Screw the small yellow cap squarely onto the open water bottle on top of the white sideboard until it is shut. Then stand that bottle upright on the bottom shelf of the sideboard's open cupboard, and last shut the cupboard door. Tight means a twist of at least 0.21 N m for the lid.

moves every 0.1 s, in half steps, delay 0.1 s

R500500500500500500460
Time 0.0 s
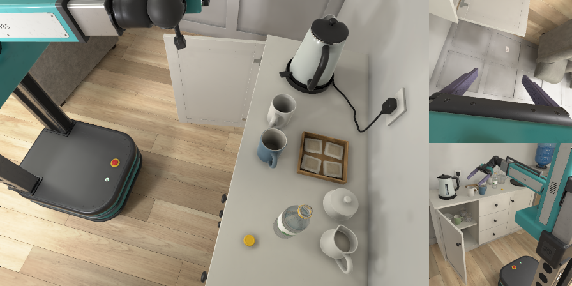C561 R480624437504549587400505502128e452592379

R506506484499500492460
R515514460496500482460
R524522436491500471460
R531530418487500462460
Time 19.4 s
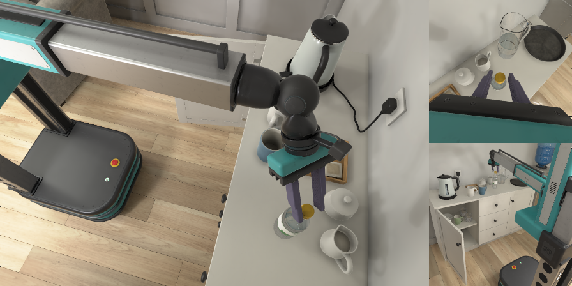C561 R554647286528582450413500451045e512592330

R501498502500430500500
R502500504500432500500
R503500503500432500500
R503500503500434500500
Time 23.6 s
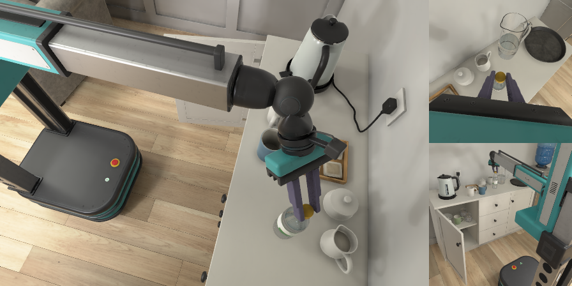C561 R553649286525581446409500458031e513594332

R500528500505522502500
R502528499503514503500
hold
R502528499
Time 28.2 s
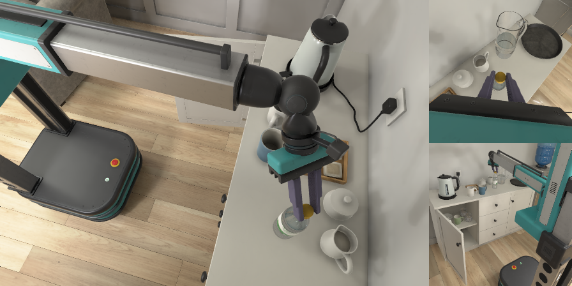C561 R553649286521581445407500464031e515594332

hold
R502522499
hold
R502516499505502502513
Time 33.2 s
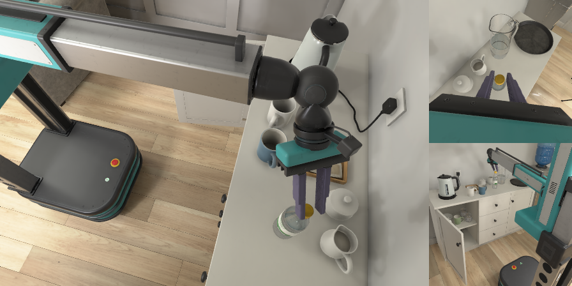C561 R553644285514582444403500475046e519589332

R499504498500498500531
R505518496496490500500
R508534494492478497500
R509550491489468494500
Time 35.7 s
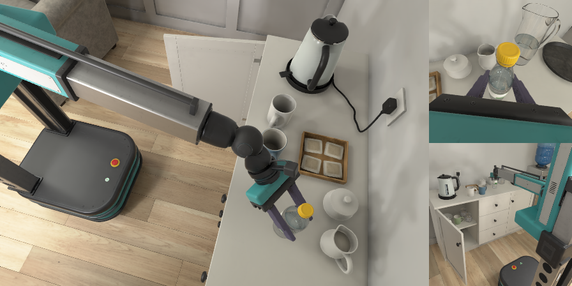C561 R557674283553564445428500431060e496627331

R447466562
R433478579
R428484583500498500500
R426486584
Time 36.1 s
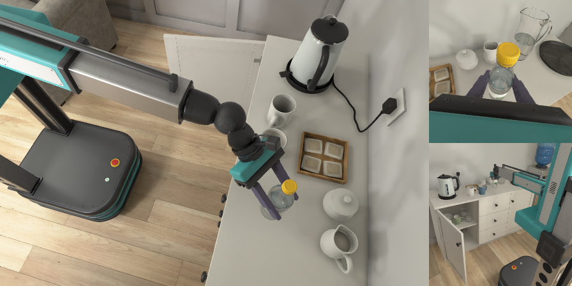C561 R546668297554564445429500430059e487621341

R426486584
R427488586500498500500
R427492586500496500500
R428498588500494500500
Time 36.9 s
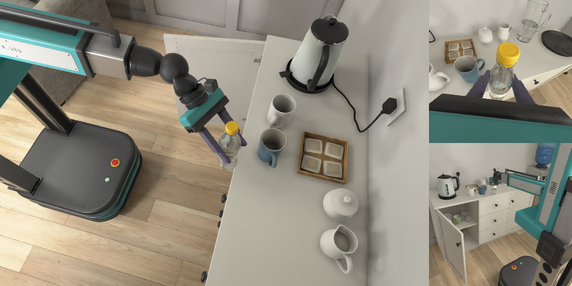C561 R516669334558564450435500424059e453620372

R468570578500476500500
R483584569501474502500
R494592564501476502500
R501596561503478501500
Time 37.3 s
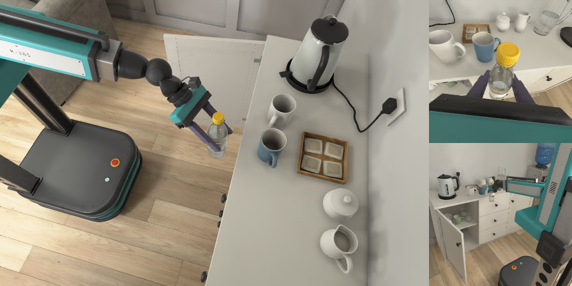C561 R511684350566564460449500414059e441632380

R505596564501482502500
R507592563501484502500
R509590564500486500500
R510590566500488500500
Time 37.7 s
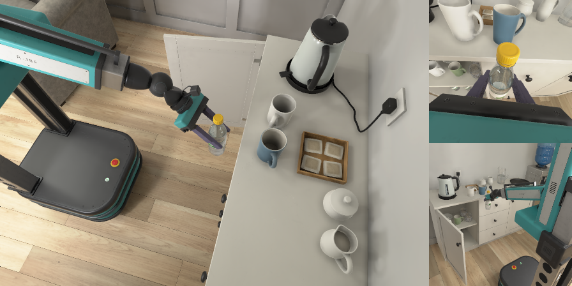C561 R512705363571564470461500408059e439649386

R512590565501492502500
R513590567501492502500
R515590566501492502500
R515588566502494499500
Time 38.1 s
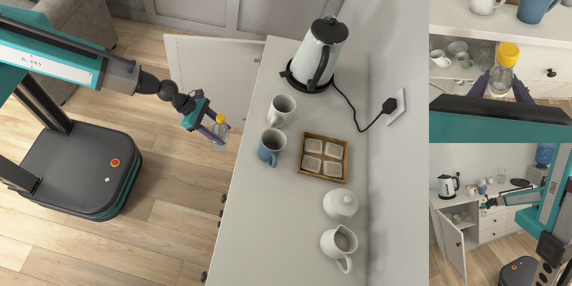C561 R515725377572564474467499406059e442666394

R515588566502494499500
R512590565501494502500
R512588565501494502500
R513582562
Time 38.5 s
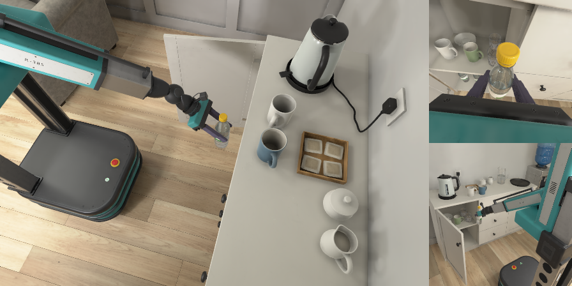C561 R519744391573564477471500404059e446683404

R511572554500496500500
R508556542500496500500
R505538531501496502500
R502518514
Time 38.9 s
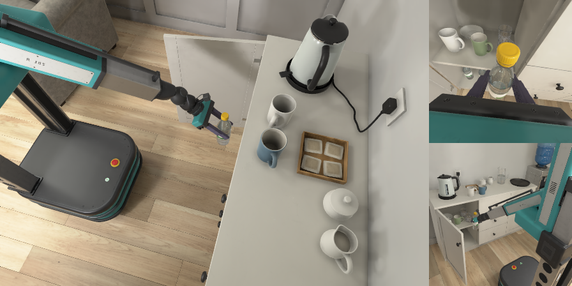C561 R521759402574564479473500404059e450698413

hold
hold
hold
hold
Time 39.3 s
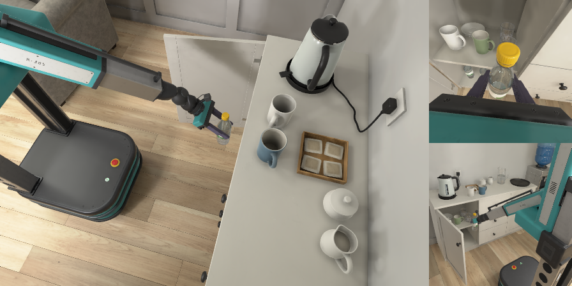C561 R522761403574565480474500403059e451700414

hold
R500502500
R500508500e497512499
R498516501e497518499
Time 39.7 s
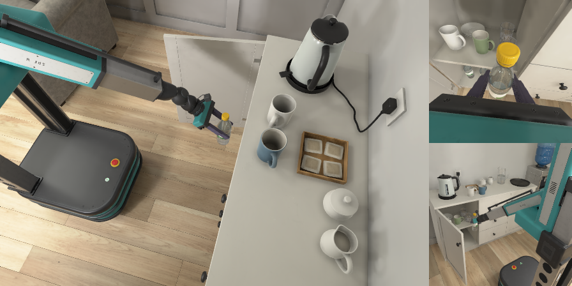C561 R522761403574565480474500403059e451700414

R498522501e497524499
R500528500e499530498
R500536500e498538501
R499544498e497546499
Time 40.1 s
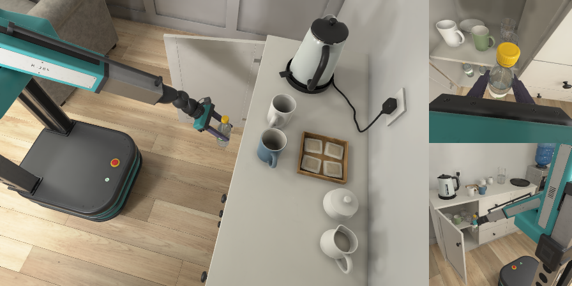C561 R522767403574565480474500403059e451705414

R498550501e498550501
R498546501e498548501
R500544500e498546501
R500542500e500544500
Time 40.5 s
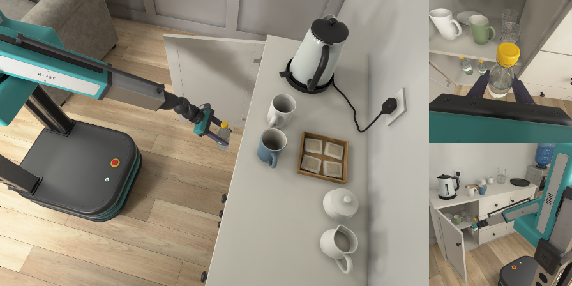C561 R521778403574565480474500403059e451716414

R500542500e498544501
R498540501e498542501
R498542501e498544501
R500542500e498544501
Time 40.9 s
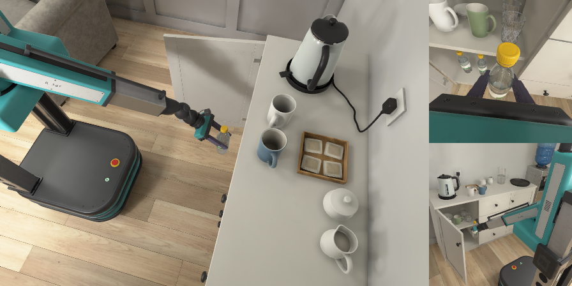C561 R521788403574565480474500403059e451726414

R500538500e500540500
R499540498e497542499
R500540500e499542498
R500542500e498544501
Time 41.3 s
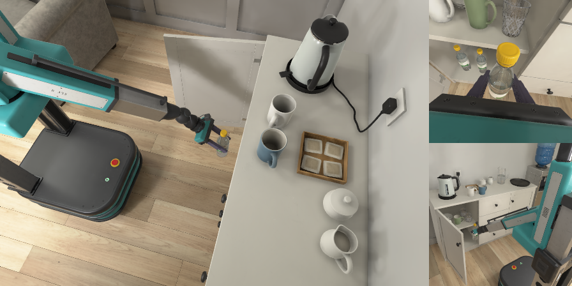C561 R521797403574565480474500403059e451735414

R498540501e498542501
R498540501e498542501
R500542500e498544501
R500542500e498544501
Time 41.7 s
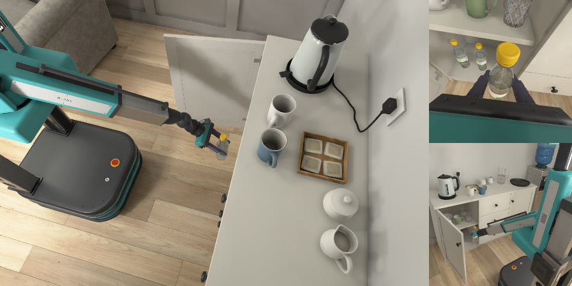C561 R521806403574565480474500403059e450744414

R500538500e498540501
R498532501e498534501
R498536501e497538499
R500540500e498544501
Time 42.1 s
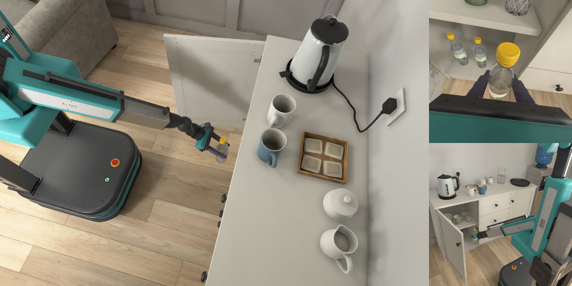C561 R521815403574565480474500403059e451753414

R500546500e500548500
R500544500e498546501
R500540500e498544501
R500540500e498542501
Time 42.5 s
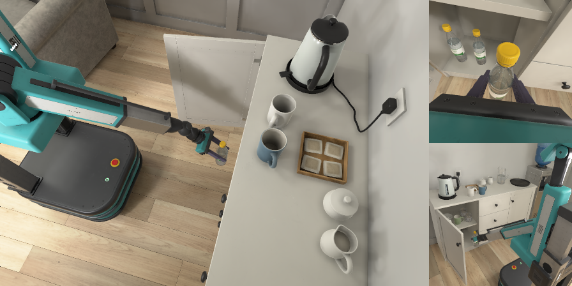C561 R522825403574564480474500403059e451763414

R497540499e498540501
R497538499e497540499
R500540500e498542501
R500540500e500542500
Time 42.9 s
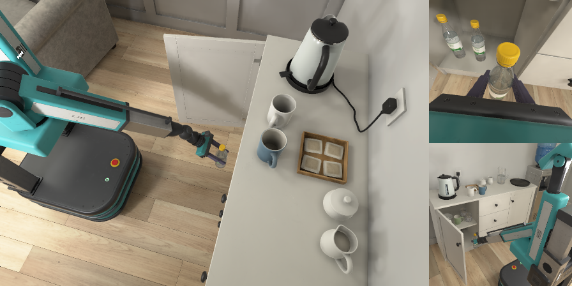C561 R521834403574565480474500403059e450772414

R500540500e498542501
R500538500e498540501
R500534500e498536501
R498528501e498530501
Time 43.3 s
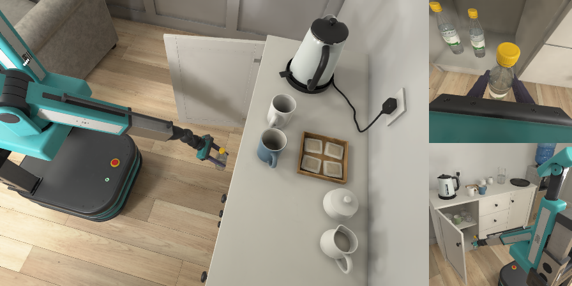C561 R522842403574564480474500403059e451781414

R498520501e497524499
R500512500
R500504500
hold
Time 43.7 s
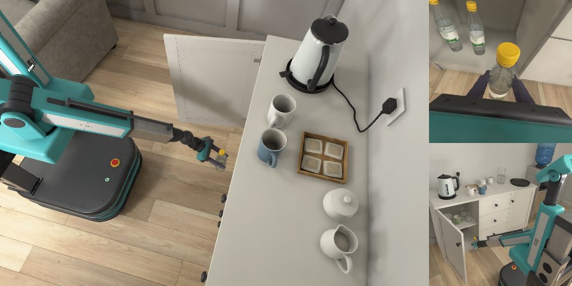C561 R522846403574565480474500403059e450786414

hold
hold
hold
R523500494
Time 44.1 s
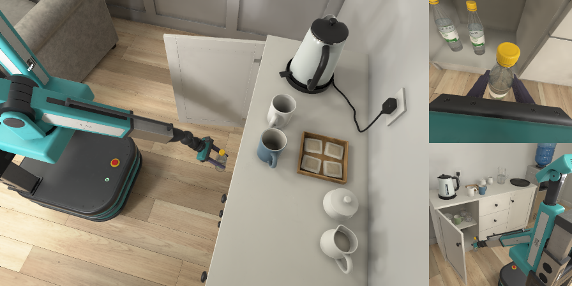C561 R522847403574565480474500403059e451786414

R551504486
R572506480
R583506480
R589504479
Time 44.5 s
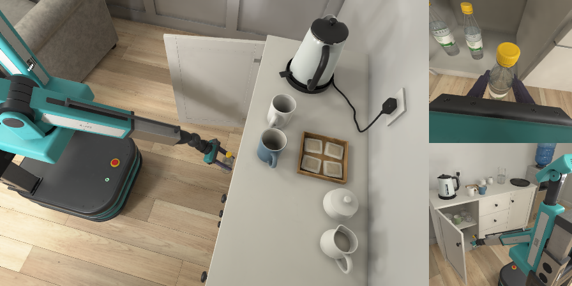C561 R533848400574565480474500404059e459788412

R589504477
R588504475
R587506478
R587506478
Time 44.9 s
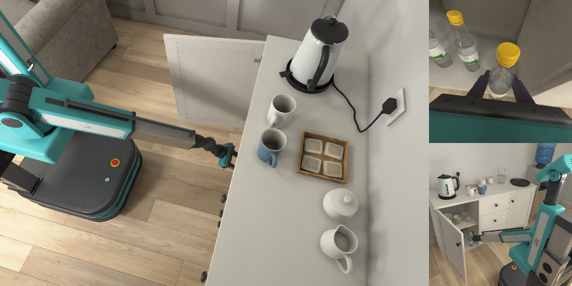C561 R552850395574565480474500403059e478790407

R585504479
R572504480
R559506484
R535508491
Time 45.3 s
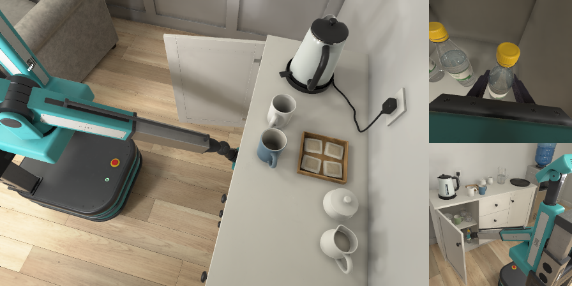C561 R569852390574565480474500403059e495793403

R514514496
R500514500
R498510501
hold
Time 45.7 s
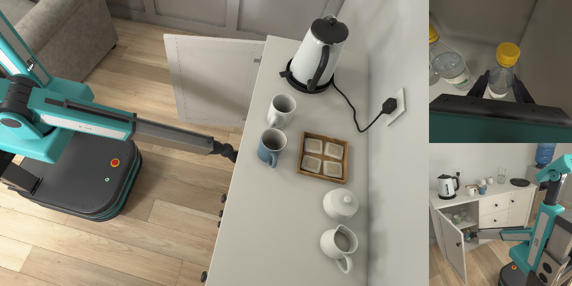C561 R572854389574564480474500403059e499796402

hold
R500506500500500500525
hold
hold
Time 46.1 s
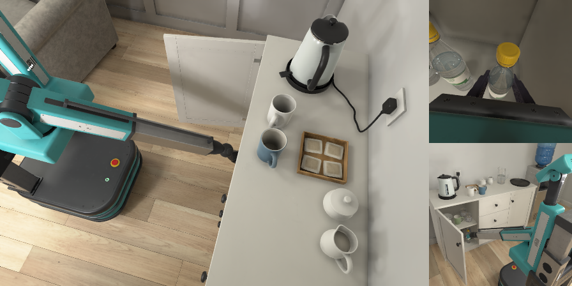C561 R572854389574564480474500403059e499796402

hold
hold
hold
R488498503
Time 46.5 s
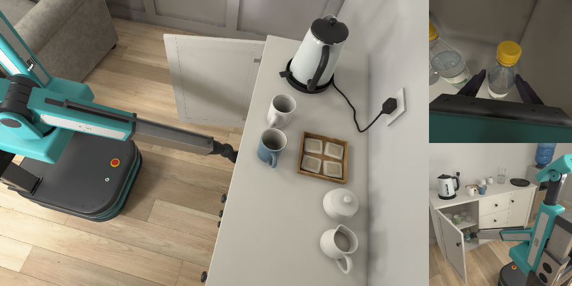C561 R572855389574564480474500403084e499797402

R471496509
R446496516
R423494520
R409492522
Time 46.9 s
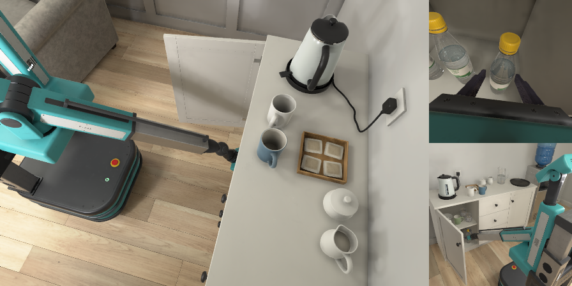C561 R564854392574564480474500403084e493796404

R402490525
R397486529
R398482531501504502500
R402474536502508504500
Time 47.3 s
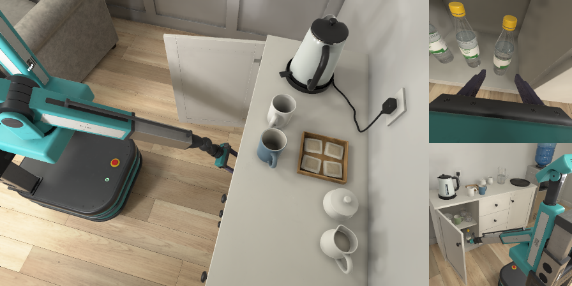C561 R543852397574564480474500404084e473793409

R406466540502510504500
R410460543501512506500
R414454543501514506500
R418450546502516505500
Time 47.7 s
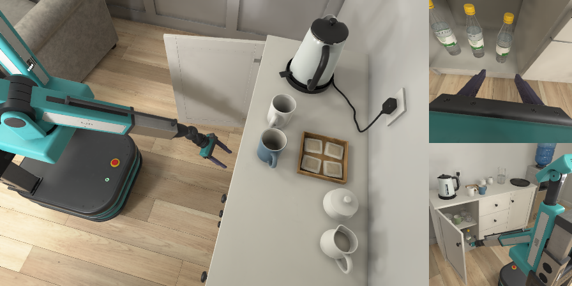C561 R523844406570567475466500406084e456784418

R419448548503518507500
R419448548503518507500
R419448548503516507500
R419448548502516505500
